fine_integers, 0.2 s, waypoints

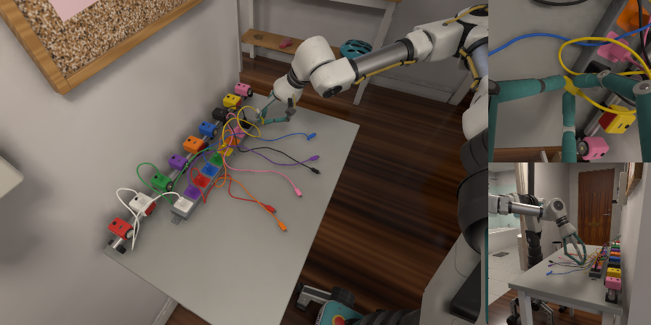R 559 -407 64, 47 -1 -88, 88 -2 47, 11, tips 0 -12 198, 11 5 198, -10 5 198. Base. Camera 277 201 681, 32 -53 -79, -88 -47 -4
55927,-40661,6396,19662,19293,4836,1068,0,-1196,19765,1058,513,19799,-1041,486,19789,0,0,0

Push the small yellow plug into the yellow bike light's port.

55269,-40701,6444,19686,19830,4525,0,0,-399,19487,-227,-81,19288,247,-45,19289,0,18,2
